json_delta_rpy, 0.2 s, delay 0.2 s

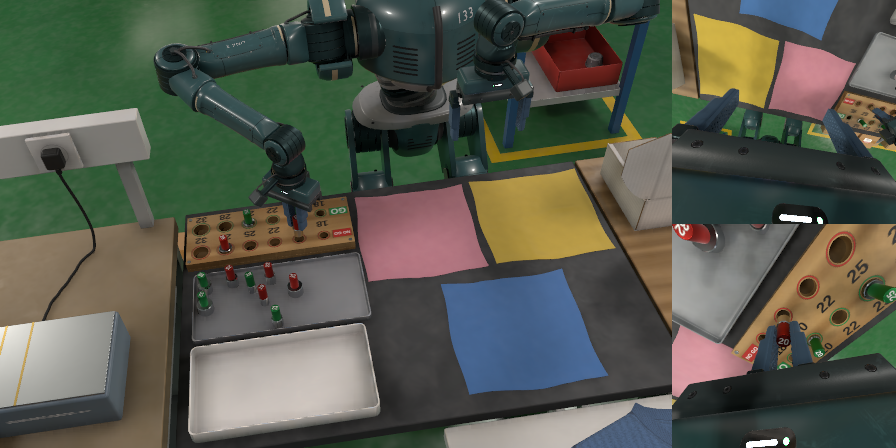R 337 -341 74, -1 0 -100, -63 -77 1, 16. L 416 23 314, 0 0 -100, 0 -100 0, 110. Base. Camera 1358 -334 1097, -70 5 -72, 15 99 -7

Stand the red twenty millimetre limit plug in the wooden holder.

{"right": {"position": {"x": 0.4, "y": 0.3, "z": -0.2}, "grip": 0.09}}
